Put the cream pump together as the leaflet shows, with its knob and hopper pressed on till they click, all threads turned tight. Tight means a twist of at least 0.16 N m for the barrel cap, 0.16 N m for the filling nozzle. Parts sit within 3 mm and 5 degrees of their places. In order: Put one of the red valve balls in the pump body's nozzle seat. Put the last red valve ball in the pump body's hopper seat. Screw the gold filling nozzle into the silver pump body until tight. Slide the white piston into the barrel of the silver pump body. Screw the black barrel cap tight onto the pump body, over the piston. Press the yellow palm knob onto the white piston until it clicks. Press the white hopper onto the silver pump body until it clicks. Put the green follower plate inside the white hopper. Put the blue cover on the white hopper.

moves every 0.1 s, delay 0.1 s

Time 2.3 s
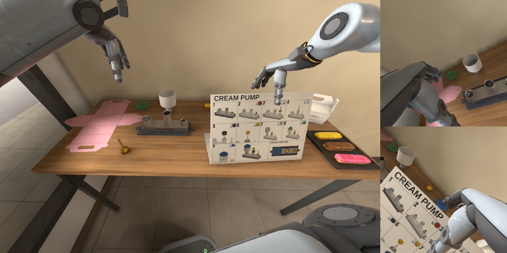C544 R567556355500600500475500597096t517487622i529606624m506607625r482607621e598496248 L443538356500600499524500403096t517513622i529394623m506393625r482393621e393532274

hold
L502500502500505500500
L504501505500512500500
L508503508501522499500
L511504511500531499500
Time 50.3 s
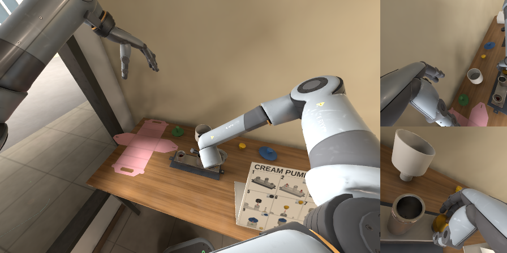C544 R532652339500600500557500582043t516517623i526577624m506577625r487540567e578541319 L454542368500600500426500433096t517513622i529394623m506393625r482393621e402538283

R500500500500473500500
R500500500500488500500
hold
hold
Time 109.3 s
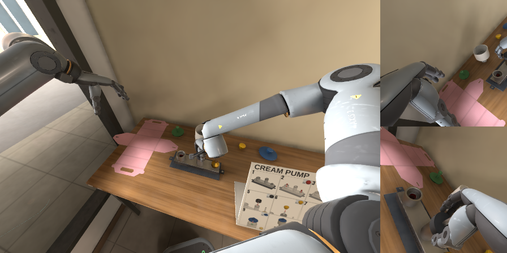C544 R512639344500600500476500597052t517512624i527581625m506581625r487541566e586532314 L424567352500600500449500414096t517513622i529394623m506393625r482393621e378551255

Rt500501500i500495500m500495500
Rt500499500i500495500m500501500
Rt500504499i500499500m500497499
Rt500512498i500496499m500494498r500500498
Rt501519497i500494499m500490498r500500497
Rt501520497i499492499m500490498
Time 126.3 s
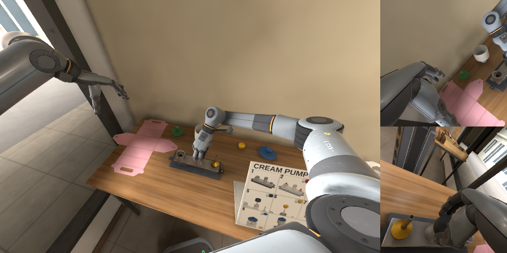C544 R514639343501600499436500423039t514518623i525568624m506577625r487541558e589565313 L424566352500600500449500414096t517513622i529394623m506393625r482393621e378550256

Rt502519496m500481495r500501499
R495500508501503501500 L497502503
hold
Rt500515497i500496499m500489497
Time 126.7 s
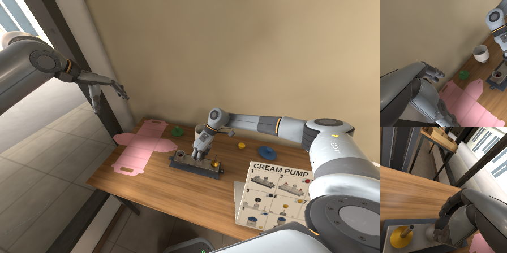C543 R514639343501600499424500435033t519521623i525565623m506577625r487542557e592565311 L424566352500600500449500414096t517513622i529394623m506393625r482393621e378550256

Rt500505499i500499500m500496499 L499502503
Rt500499500i500501500m500501500
Rt500499500i500501500m500501500
Rt500498500i500502500m500501500
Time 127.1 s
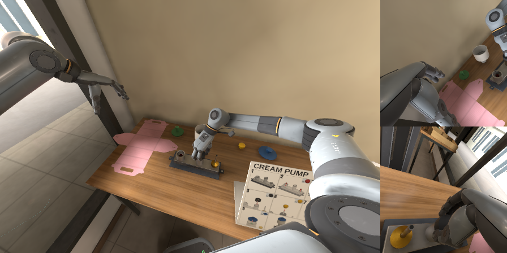C543 R514639343501600499424500435036t519520623i525566623m506579625r486542557e592565311 L424566352500600500449500414096t517513622i529394623m506393625r482393621e378550256

Rt500498500i500502500m500501500
Rt499494500i501507501m500505500r500499502
Rt498493500i501510500r500499505
R499500503t496494500i501510500m500502499r500499505
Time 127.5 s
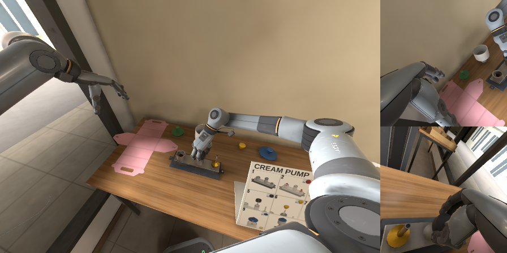C544 R513639344501600500423500436045t520516623i526573624m506581625r487542557e593565310 L425566352500600500449500414096t517513622i529394623m506393625r482393621e378550256

R501500500t497497500i501509500m500498499r500499506 L501500501
R502498499t499500501i500503501m500497500r500499505
R501489499t500501500i500499500r500499504
R500478500i500497500
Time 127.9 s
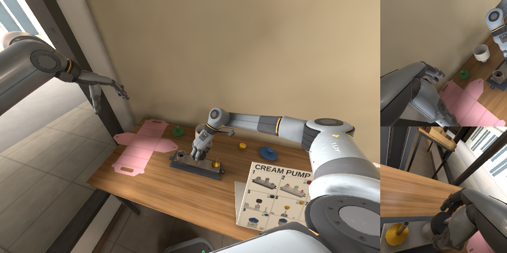C544 R514639344500600500423500437056t516511624i527584624m506582624r487540564e593565310 L425567353500600500449500414096t517513622i529394623m506393625r482393621e379550255

R500465500500497500500t500501500r500500501
R504456500500493500500
R519462500499483500500
R535474501499473500500
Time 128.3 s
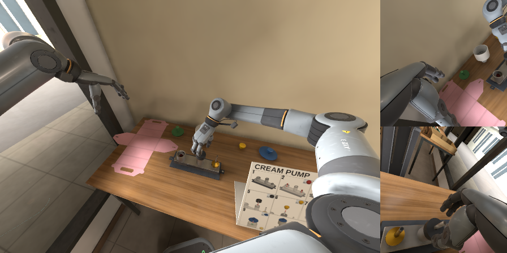C544 R514628344500600500425500434053t517512624i527581624m506581625r487540566e595558310 L425567353500600500449500414096t517513622i529394623m506393625r482393621e379550255

R545485503500467500500
R548494503500464499500 L500500500
R547498502499462499500e500490500
R546499502499462499500e500489501 L499499499
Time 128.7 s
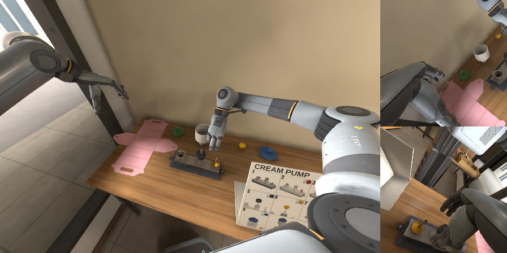C544 R532617345500600501464501407052t517512624i527581624m506581625r487540566e596554309 L425567352500600500449500414096t517513622i529394623m506393625r482393621e378550255

R547499503499463499500 L499499499
R548500502499463499500
R550501502500465499500
R549503502500468499500
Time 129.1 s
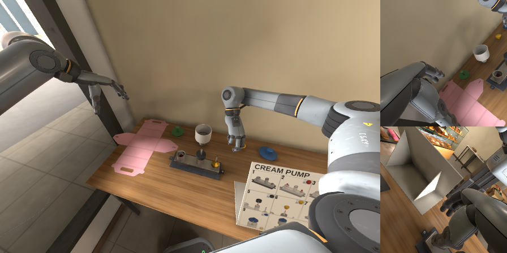C544 R553617347499600500520500402052t517512624i527581624m506581625r487540566e598549308 L425567352500600500449500414096t517513622i529394623m506393625r482393621e379550255

R539507502500476499500
R525510501500484499500
R512507500500491499500
R504503500
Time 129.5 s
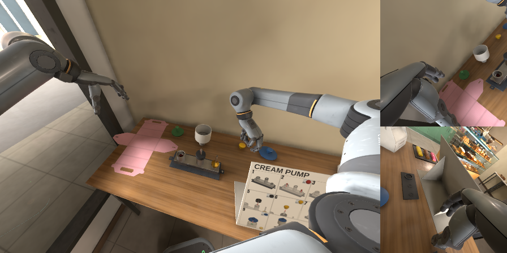C544 R569619348499600500554501416052t517512624i527581624m506581625r487540566e603546303 L424567352500600500449500414096t517513622i529394623m506393625r482393621e378550255

R501501500500500499500
R500500500
hold
B500500510
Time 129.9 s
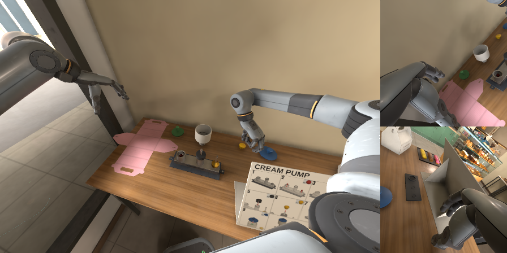C544 R570620348500600500556500417052t517512624i527581624m506581625r487540566e603546303 L425567352500600500449500414096t517513622i529394623m506393625r482393621e378550255

B500500527
R498500500 L498500499 B500500546
B500500558
L495501499 B499500562
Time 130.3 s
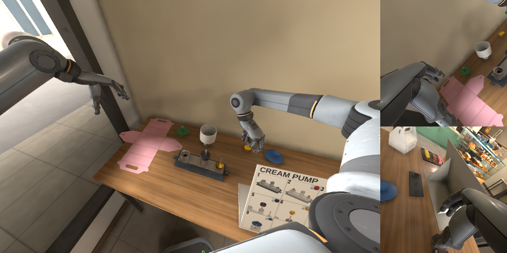C544 R570620348500600500556500417052t517512624i527581624m506581625r487540566e602546303 L424566352500600500449500414096t517513622i529394623m506393625r482393621e377550255

R498499500 B499500559
B500500548
R503500499 B500500532
L504499501 B500500513
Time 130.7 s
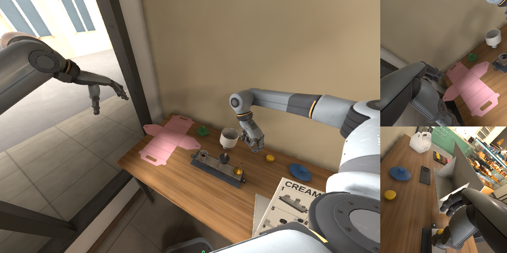C544 R570620348500600500556500417052t517512624i527581624m506581625r487540566e602546305 L424567352500600500449500414096t517513622i529394623m506393625r482393621e378550253

R503501500 L504500501
hold
hold
hold
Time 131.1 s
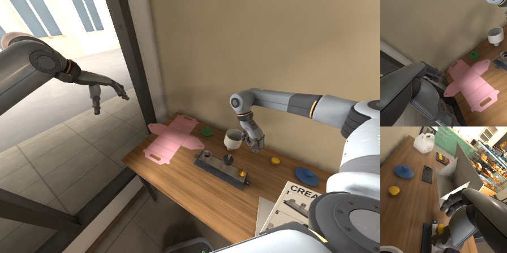C544 R570620348500600500556500417052t517512624i527581624m506581625r487540566e603546303 L424567352500600500449500414096t517513622i529394623m506393625r482393621e378550255

R499499499
hold
hold
hold
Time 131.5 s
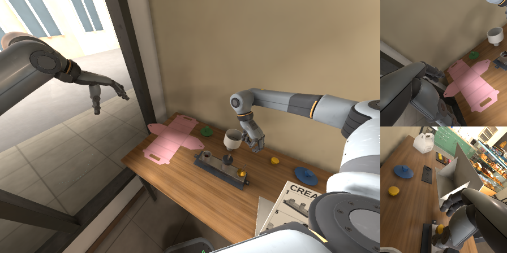C544 R570620348500600500556500417052t517512624i527581624m506581625r487540566e603546303 L425567352500600500449500414096t517513622i529394623m506393625r482393621e379550255

R511501501500495500500t500499500i500501501m500501500
R522504502500489500500
R533510502500481500500i500501500
R542517503500474500500
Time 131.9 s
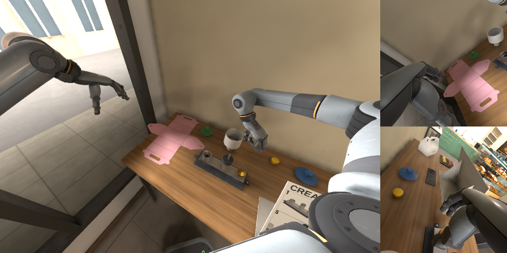C544 R575621348500600500563500422054t517512624i527582625m506582625r487540566e605545301 L425567352500600500449500414096t517513622i529394623m506393625r482393621e379550255

R546521504500468500500
R546523504500464499500
R545524503500463499500 L501500500
R543525503500463500500 L500500500
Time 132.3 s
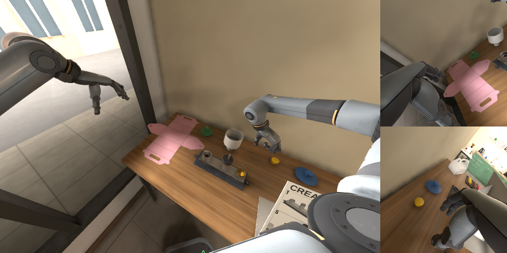C544 R594630350500600500591500459054t517512624i527582625m506582625r487540566e610542293 L424567352500600500449500414096t517513622i529394623m506393625r482393621e378550255

R542526503500463500500
R542528504501463499500
R541531504501466500500
R537531503500470500500
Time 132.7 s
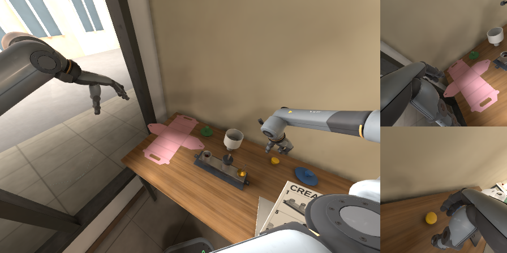C544 R613642352500600499599500514054t517512624i527582625m506582625r487540566e616540284 L425567352500600500449500414096t517513622i529394623m506393625r482393621e378551255

R527529502501477500500
R515524502501485500500
R505513501501493500500
hold
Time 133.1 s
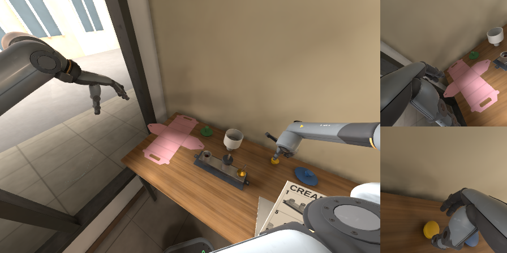C544 R624654353500600499588500548054t517512624i527582625m506582625r487540566e617541281 L425567352500600500449500414096t517513622i529394623m506393625r482393621e378551255

L499500499
R500500500
hold
R500502499t500503500i500497500m500497500
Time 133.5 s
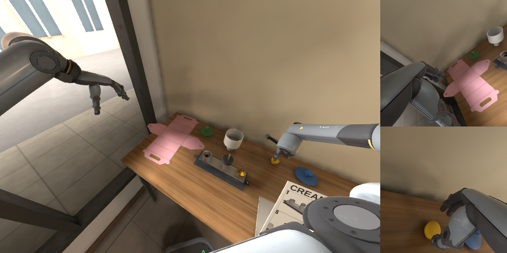C544 R625655353500600500587500549054t517512624i527582625m506582625r487540566e617542282 L425567352500600500449500414096t517513622i529394623m506393625r482393621e378551255

R497508499t500504500i500498500m500498500
R494515500t501512499i500494500m500494499r500500498 L500500500
R495518501t500502500i500499500m500498500r500500501
R498517501t500498500i500499500r500500501
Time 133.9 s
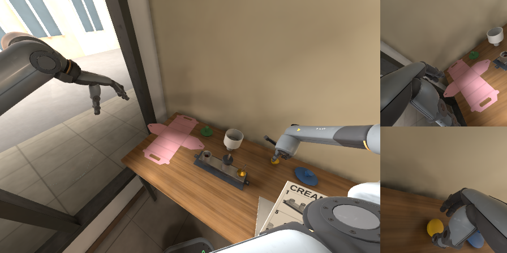C544 R624659353500600500587500549047t517516624i527580625m506579625r487540566e617544283 L425567352500600500449500414096t517513622i529394623m506393625r482393621e378551255

R499510500i500501500m500502500
R500503499m500501500
hold
hold
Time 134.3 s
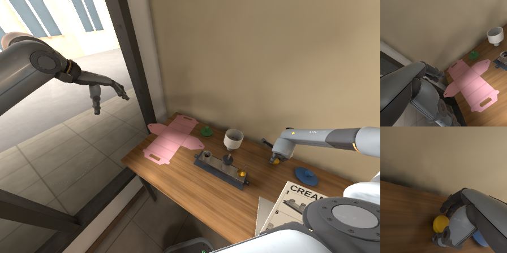C544 R623663353500600500587500549048t517515624i526579625m506579624r487540567e616547285 L425567352500600500449500414096t517513622i529394623m506393625r482393621e378550255

hold
hold
Rt500506500i499495500m500494500
Rt500512500i499489500m500489500
Rt500512500i499488500m500488500
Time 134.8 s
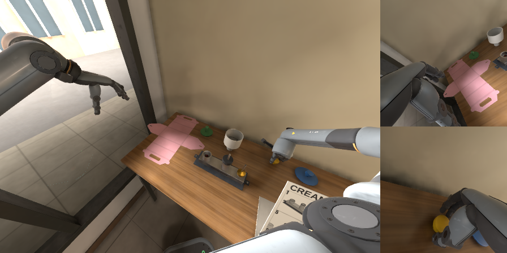C544 R623663353500600500587500549043t517517624i526576625m506576625r487540567e616547285 L425567352500600500449500414096t517513622i529394623m506393625r482393621e378551255

Rt500511500i499489500m500490500
Rt501516496i500495498m500493497r500500498
Rt504535487i499488495m500486493r500500497
Rt506547477i499481492m500479489
